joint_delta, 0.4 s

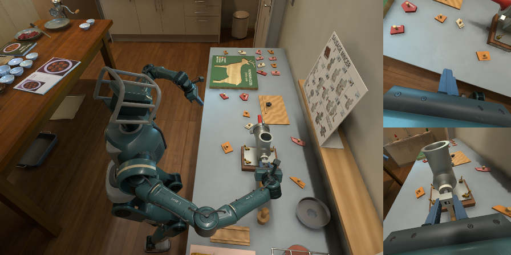R joints 89 44 -93 66 -29 55 -75, 619 -157 140, 23 86 -45, 97 -26 0, 28. L joints 91 82 -67 136 -95 86 47, 389 290 180, 49 -7 -87, -13 -99 0, 0. Torso joints 308. Base. Camera 229 -775 1118, 6 68 -73, 99 -14 -5

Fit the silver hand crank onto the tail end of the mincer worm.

R500491500498497494505473 L500500500500500500500501
